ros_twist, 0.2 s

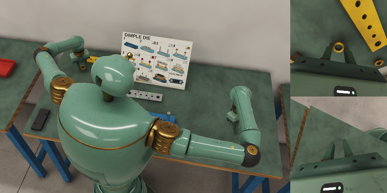R 374 -492 194, -20 -28 -94, -82 57 0, 27. L 472 526 40, 1 0 -100, 80 -60 0, 35. Base. Camera -445 -415 1352, 54 28 -79, 47 -88 0

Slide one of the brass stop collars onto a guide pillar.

right_twist: {linear: {x: 0.000, y: 0.000, z: 0.000}, angular: {x: 0.00, y: 0.00, z: 0.00}}
right_gripper: {position: 0.027}
left_twist: {linear: {x: -0.014, y: -0.205, z: 0.071}, angular: {x: -0.01, y: 0.02, z: 0.27}}
left_gripper: {position: 0.000}
cmd_vel: {linear: {x: 0.000, y: 0.000}, angular: {z: 0.00}}
